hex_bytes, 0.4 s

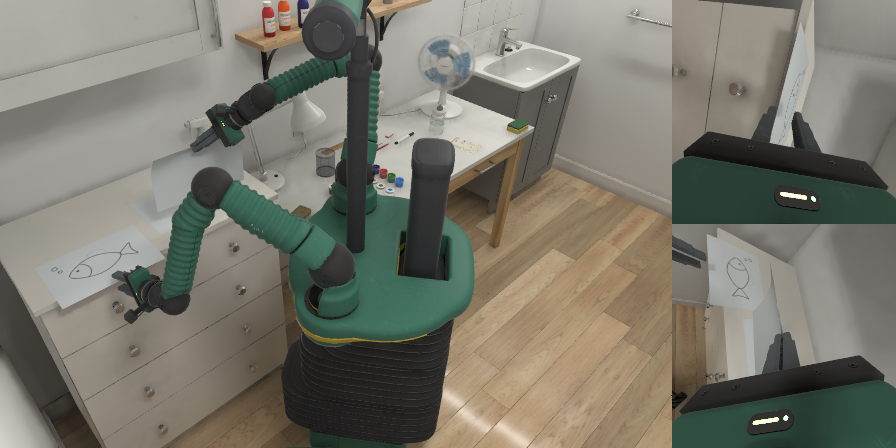R -403 764 1348, -79 61 9, -49 -71 51, 2. L -589 1011 1054, -75 31 58, -23 -95 21, 29. Base. Camera 1230, 0 61 79, 100 1 0

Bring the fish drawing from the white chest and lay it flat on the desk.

8047FF800800800800FF880E7667F4742822830BB6800800800
